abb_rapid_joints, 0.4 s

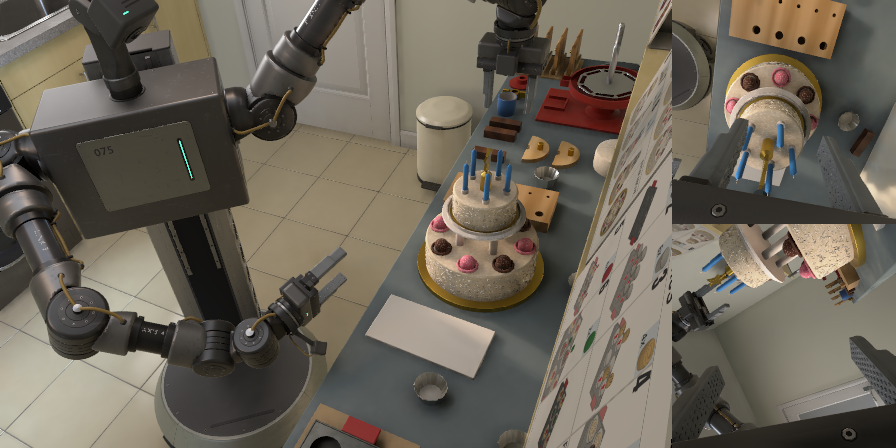R joints 68 -13 -111 65 25 40 -170, 365 319 961, -48 86 18, -36 0 -93, 110. L joints 2 143 -28 84 -74 55 37, 275 681 1187, 0 0 -100, 65 76 1, 61. Torso joints 673. Base. Camera 1135 226 1758, -74 10 -66, 22 97 -10
T_ROB_R: MoveAbsJ [68.4,-13.4,-110.7,65.4,25.4,39.9,-169.9], vmax, fine, tool0;
T_ROB_R: g_MoveTo 110.0;
T_ROB_L: MoveAbsJ [2.3,142.6,-27.6,83.7,-73.8,54.6,36.9], vmax, fine, tool0;
T_ROB_L: g_MoveTo 61.5;
Set_torso [672.8];
Set_base [0.0,0.0,0.0];

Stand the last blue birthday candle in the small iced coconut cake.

T_ROB_L: MoveAbsJ [2.3,144.5,-40.3,75.6,-74.3,60.7,21.9], vmax, fine, tool0;
T_ROB_L: g_MoveTo 110.0;
Set_base [-0.1,-0.1,0.0];
